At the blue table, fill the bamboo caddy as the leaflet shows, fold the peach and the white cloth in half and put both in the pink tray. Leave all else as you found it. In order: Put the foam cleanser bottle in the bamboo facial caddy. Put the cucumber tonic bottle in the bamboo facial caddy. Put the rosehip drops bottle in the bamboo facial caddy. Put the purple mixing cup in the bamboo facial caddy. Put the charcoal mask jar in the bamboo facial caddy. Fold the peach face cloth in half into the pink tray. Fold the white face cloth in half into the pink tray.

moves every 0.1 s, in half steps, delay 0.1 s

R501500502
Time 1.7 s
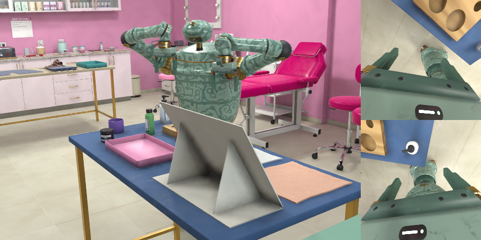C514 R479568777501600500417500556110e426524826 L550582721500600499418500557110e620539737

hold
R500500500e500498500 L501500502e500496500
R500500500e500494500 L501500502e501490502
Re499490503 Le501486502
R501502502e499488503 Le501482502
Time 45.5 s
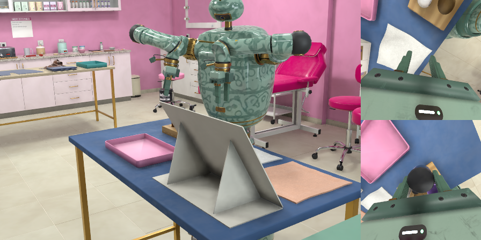C514 R485582704479598496485500599059e448515761 L541583659498600503567499574046e612525637

R630500512500510500500
R619516506502508499500
R606534497501506497500
R579562480499506498500e552552431
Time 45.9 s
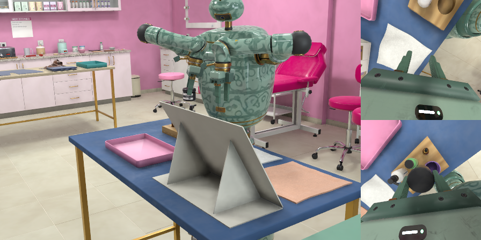C514 R511584706478597498492500600059e459515744 L541583659498600503567499574046e612525637

R553588467e544570441
R538600461
R527598462
R520576471
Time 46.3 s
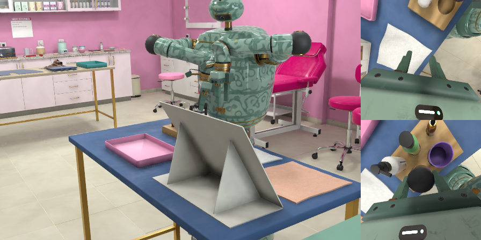C514 R522603699478598499494500600059e470527731 L541583658498600503567499574046e612525636

R512548482497502499500
R505522491
R503506497500500500500
hold
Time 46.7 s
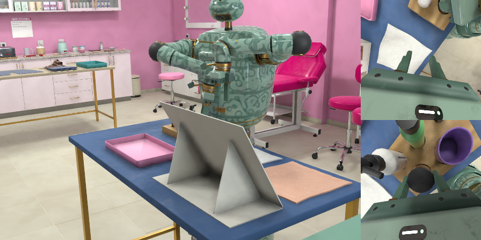C514 R524612695479598498495500600059e474535727 L541583659498600503567500574046e612525636

hold
R501502502
R501506502
R501510502
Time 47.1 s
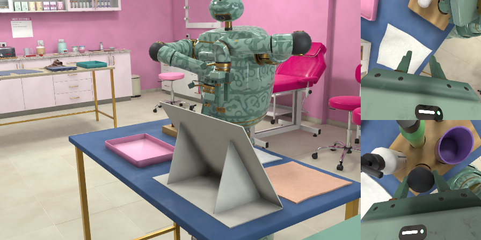C514 R524612695478598499495500600059e474535727 L541583659498600503567500574046e612525636

R501512502
R501516502
R501522502
R500524500
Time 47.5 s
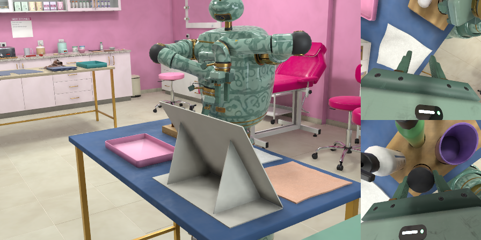C514 R524616695478598499495500600059e474537727 L541583659498600503567500574046e612525636

R500522500
R501518502
R501512502
hold
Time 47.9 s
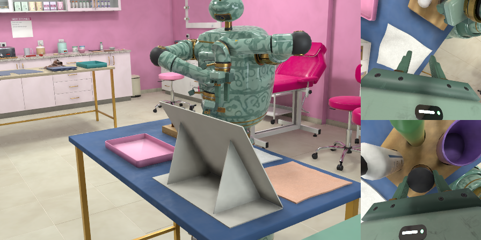C514 R524621695478598499495500600059e475541726 L541583659498600503567500574046e612525636

hold
R500502500500500500520
hold
hold
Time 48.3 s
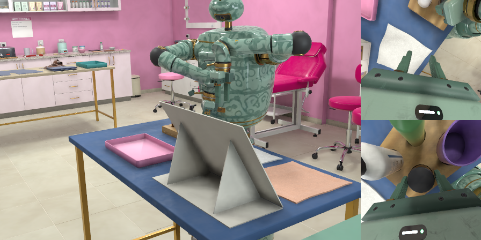C514 R524621695479598499495500600079e475541726 L541583659498600503567500574046e612525636

hold
R501496502
R501486502
R500472500
R500450500
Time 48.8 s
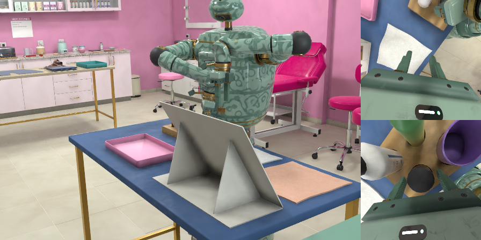C514 R524620695479598499495500600079e475540726 L541583659498600503567499574046e612525636

R501428502e492460506
R501410502
R501402502500500500500
R500404500
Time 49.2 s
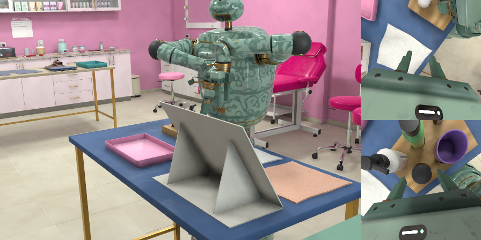C514 R524606695479598499495500600079e473532728 L541583659498600503567499574046e612525636

R501414502
R501436502
R501458502
R500480500
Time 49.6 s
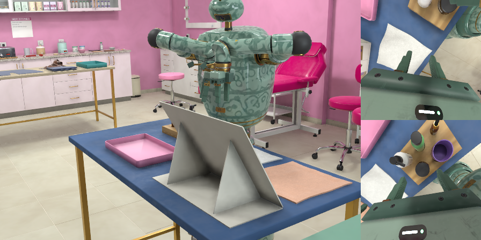C514 R524588695479598498494500600079e473519730 L541583659498600503567500574046e612525636

R500494500
hold
hold
B501502501
B504509504
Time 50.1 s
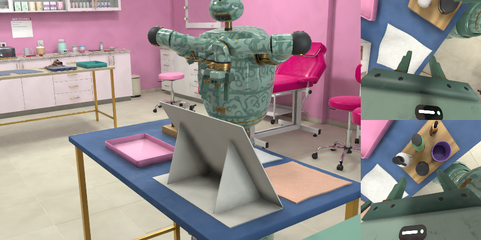C514 R524585695479598499495500600079e473518731 L541583659498600503567499574046e612525636

B507519509
B511529513
B514539517
L501500497 B517546521
